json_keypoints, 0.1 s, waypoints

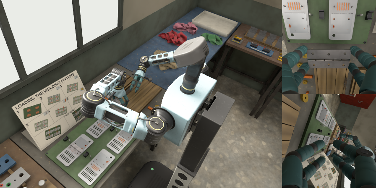R 423 -144 151, -26 90 -36, -37 25 89, 14, tips 19 -15 131, 19 15 131, -19 15 131, -19 -15 131. L 421 25 153, -2 0 -100, 100 0 -2, 76, tips 19 46 131, 19 -47 131, -19 -46 131, -19 46 131. Base. Camera -126 741 1139, 35 -62 -70, -81 -57 10
{"right": {"points": [454.0, -251.6, 193.7, 429.2, -148.2, 135.6, 416.4, -139.7, 166.1], "thumb": [18.9, -15.4, 130.7], "index": [18.6, 14.9, 131.4], "middle": [-18.6, 14.9, 131.2], "ring": [-18.6, -15.1, 130.8]}, "left": {"points": [423.1, 25.1, 273.4, 469.0, 24.9, 152.5, 372.8, 24.6, 154.3], "thumb": [18.6, 45.5, 131.0], "index": [18.6, -46.8, 131.2], "middle": [-18.6, -46.4, 130.9], "ring": [-18.6, 45.8, 130.7]}, "base": [0.0, 0.0, 0.000]}

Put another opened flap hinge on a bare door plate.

{"right": {"points": [493.2, -237.9, 226.1, 474.9, -192.9, 115.0, 445.0, -183.7, 129.0], "middle": [-18.6, 15.8, 131.3]}, "left": {"points": [455.1, 102.2, 221.7, 493.8, 102.4, 101.0, 412.0, 102.1, 102.5], "thumb": [18.6, 42.6, 131.1], "index": [18.6, -42.4, 131.4], "middle": [-18.6, -41.1, 131.1], "ring": [-18.6, 40.9, 130.9]}, "base": [-0.4, -0.1, 0.000]}
